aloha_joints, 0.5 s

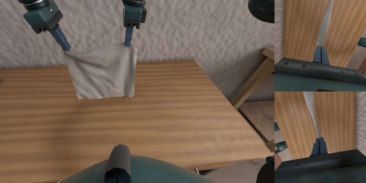R joints 119 12 -107 63 -58 83 -41, 554 -28 1113, 10 16 -98, 99 -2 10, 2. L joints 104 35 -80 73 -80 100 -50, 553 192 1111, 10 -17 -98, -100 1 -10, 2. Torso joints 364. Base. Head -7 45. Camera 110 -10 1295, 71 -8 -70, -12 -99 0
[1.820, 0.618, -1.402, 1.278, -1.389, 1.741, -0.869, 0.02, 2.081, 0.203, -1.868, 1.098, -1.011, 1.454, -0.723, 0.02, 0.364, 0.000, 0.000, 0.000, -0.119, 0.781]

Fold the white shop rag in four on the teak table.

[1.710, 0.701, -1.427, 1.429, -1.437, 1.626, -0.830, 0.03, 2.030, 0.271, -1.924, 1.283, -1.065, 1.297, -0.661, 0.04, 0.365, 0.000, 0.000, 0.000, -0.119, 0.781]
